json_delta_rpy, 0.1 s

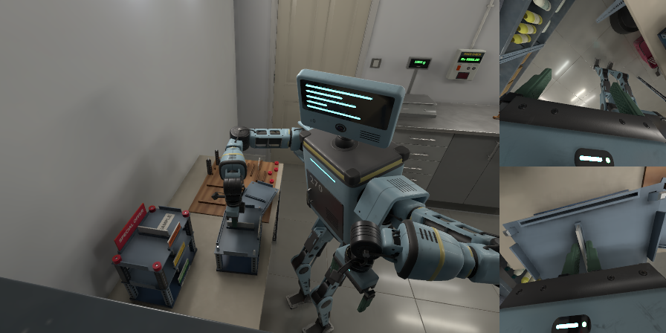R 463 -97 165, -1 1 -100, -47 -88 0, 14. L 286 392 317, 0 0 -100, 0 -100 0, 110. Base. Camera 694 672 1032, -30 -76 -58, -93 37 0

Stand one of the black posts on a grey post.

{"right": {"position": {"x": 0.3, "y": -0.7, "z": 4.5}}}
